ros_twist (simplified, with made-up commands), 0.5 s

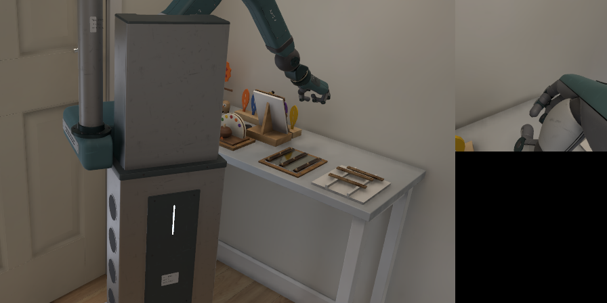R 174 -616 166, 48 -26 -84, -48 -88 0, 7, tips 18 31 106, 18 63 108, 6 43 74. Base. Camera -1205 445 681, 81 -45 -39, -45 -89 9

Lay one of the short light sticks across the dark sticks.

twist: {linear: {x: 0.001, y: 0.002, z: 0.000}, angular: {x: 0.00, y: 0.00, z: 0.00}}
gripper: {position: 0.007}
thumb: {thumb_x: 0.000, thumb_y: 0.000, thumb_z: 0.000}
index: {index_x: 0.000, index_y: 0.000, index_z: 0.000}
middle: {middle_x: 0.000, middle_y: 0.000, middle_z: 0.000}
cmd_vel: {linear: {x: -0.298, y: -0.027}, angular: {z: 0.375}}
